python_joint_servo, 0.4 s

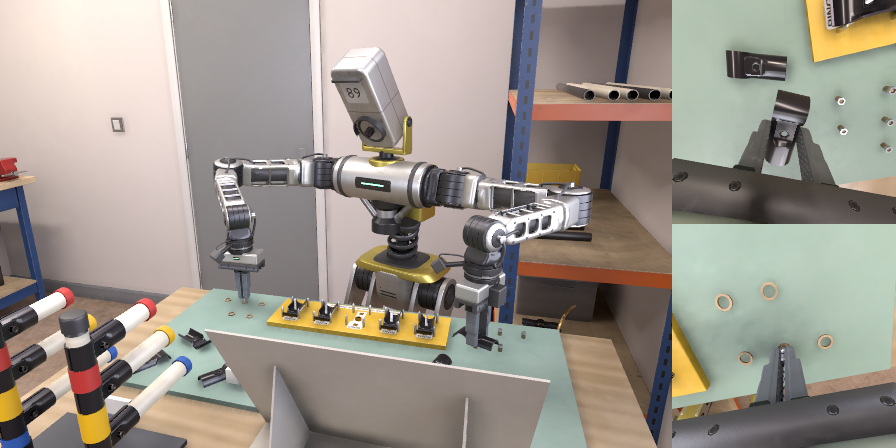R joints 96 41 -105 99 -87 79 -143, 456 -174 39, 0 0 -100, 35 -94 0, 4. L joints 105 80 -105 101 92 -89 -76, 396 434 89, 1 0 -100, -100 10 -1, 32. Torso joints 403. Base. Camera 1233 743 582, -75 -59 -29, -61 79 -2
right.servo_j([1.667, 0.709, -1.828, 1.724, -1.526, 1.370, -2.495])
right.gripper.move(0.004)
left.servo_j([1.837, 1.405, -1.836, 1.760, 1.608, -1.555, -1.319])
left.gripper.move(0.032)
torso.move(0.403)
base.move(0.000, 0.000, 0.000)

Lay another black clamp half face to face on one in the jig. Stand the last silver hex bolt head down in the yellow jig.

right.servo_j([1.668, 0.709, -1.827, 1.725, -1.525, 1.371, -2.495])
right.gripper.move(0.000)
left.servo_j([1.928, 1.325, -1.933, 2.002, 1.642, -1.516, -0.216])
left.gripper.move(0.022)
